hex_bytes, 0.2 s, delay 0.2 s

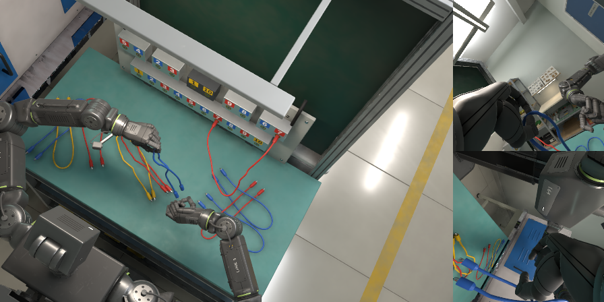R 31 1454 409, -39 40 83, -91 0 -42, 14, tips 14 21 90, 14 58 92, 5 37 62, -8 34 56, -18 32 50. L -32 1306 511, 65 71 -28, -67 71 23, 0, tips 15 -30 90, 16 -44 92, 5 -38 52, -8 -36 47, -18 -35 43. Base. Camera 1710, 12 92 37, 99 -13 0

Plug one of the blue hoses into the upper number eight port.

800800800800800800D1F800800800800800800800800800800800800800800800800800800800800800FFF800800800800800800800800800800800800800800800800800800
